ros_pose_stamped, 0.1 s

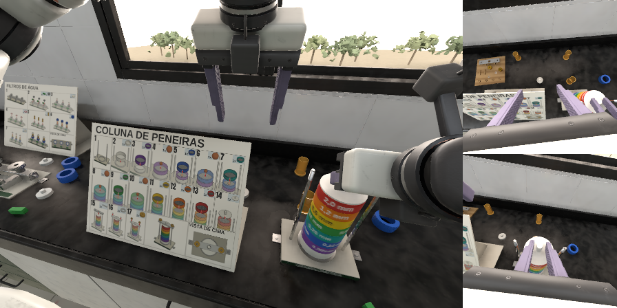R 468 -50 1136, 72 16 -67, 21 -98 0, 30. L 463 152 1230, 42 13 -90, 29 -96 0, 89. Base. Head 25 34. Camera 150 38 1366, 75 35 -57, 43 -90 0
right_pose: {position: {x: 0.4676, y: -0.0504, z: 1.1365}, orientation: {x: -0.909, y: -0.097, z: -0.402, w: 0.044}}
right_gripper: {position: 0.0300}
left_pose: {position: {x: 0.4627, y: 0.1524, z: 1.2301}, orientation: {x: -0.964, y: -0.144, z: -0.221, w: 0.032}}
left_gripper: {position: 0.0890}
base: {forward: 0.0000, left: 0.0000, turn_left: 0.000}
head: {pan: 0.441, tilt: 0.601}

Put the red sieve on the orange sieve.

right_pose: {position: {x: 0.4649, y: -0.0525, z: 1.1579}, orientation: {x: -0.909, y: -0.097, z: -0.403, w: 0.044}}
left_pose: {position: {x: 0.4624, y: 0.1522, z: 1.2302}, orientation: {x: -0.964, y: -0.144, z: -0.222, w: 0.032}}
base: {forward: -0.0002, left: 0.0000, turn_left: 0.000}
head: {pan: 0.439, tilt: 0.600}
